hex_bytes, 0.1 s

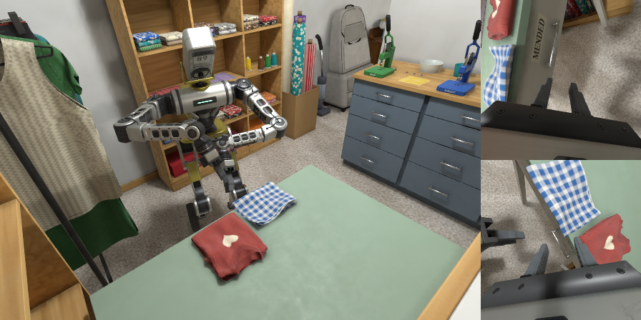R -108 638 803, 43 86 -28, 31 -44 -84, 50. L -103 776 895, 12 68 -73, -43 70 58, 34. Base. Camera 1523, -4 57 82, 100 7 0

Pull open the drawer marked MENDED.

8008008008008008008C982A7E690B86E7FA849B1A800800800
